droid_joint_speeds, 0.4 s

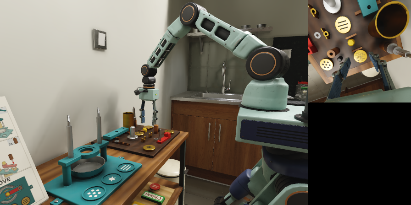R joints 18 50 1 86 -1 44 -101, 568 -168 61, 0 1 -100, 99 -11 0, 67. Torso joints 350. Base. Camera 78 727 339, 45 -88 -17, -89 -46 1

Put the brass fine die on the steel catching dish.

[-0.03, 0.05, -0.04, -0.01, 0.02, -0.04, -0.03, 0.52, -0.002, 0.000, 0.000, 0.000]
